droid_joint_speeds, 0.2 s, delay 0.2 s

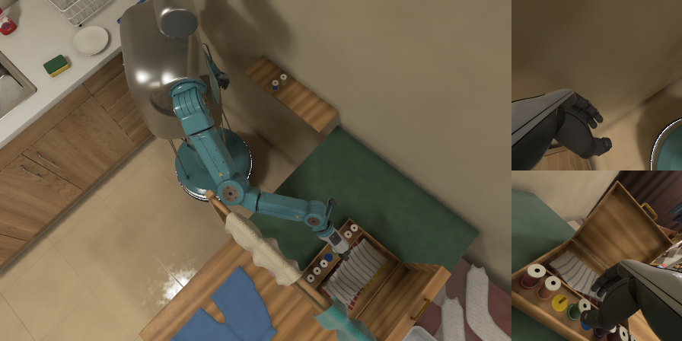R joints 18 55 9 62 21 -57 43, 425 -743 890, 5 -9 -99, 45 -89 11, 37, tips 15 21 124, 21 72 125, 4 73 126. L joints 2 34 -66 65 -11 -39 118, 163 293 513, -26 -21 -94, -72 -60 34, 30, tips 15 -24 124, 21 -69 125, 4 -69 125. Torso joints 346. Base. Camera 161 -876 2226, 4 35 -94, 97 -25 -6

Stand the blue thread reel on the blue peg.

[0.00, 0.00, 0.00, 0.00, 0.00, 0.00, 0.00, 0.61, 0.000, 0.000, 0.000, 0.000, 0.000, 0.000, 0.000, 0.000, 0.000, 0.00, 0.00, 0.00, 0.00, 0.00, 0.00, 0.00, 0.69, 0.000, 0.000, 0.000, 0.000, 0.000, 0.000, 0.000, 0.000, 0.000, 0.000, 0.000, 0.000, 0.00]
